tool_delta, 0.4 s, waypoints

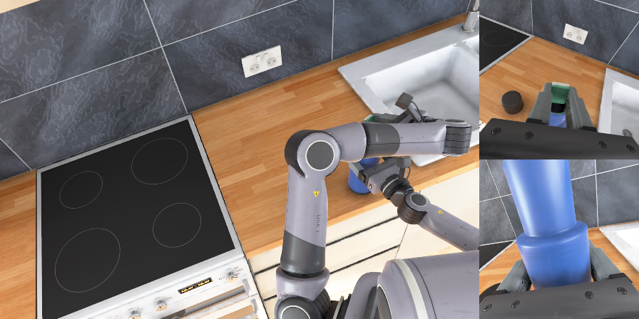R 193 867 667, -41 0 91, 91 1 41, 76. L 206 736 645, -53 47 70, 80 0 60, 25. Camera 1014, -13 78 61, 99 16 0

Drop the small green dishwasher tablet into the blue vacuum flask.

R500500500500500500490 L497500502500499500540
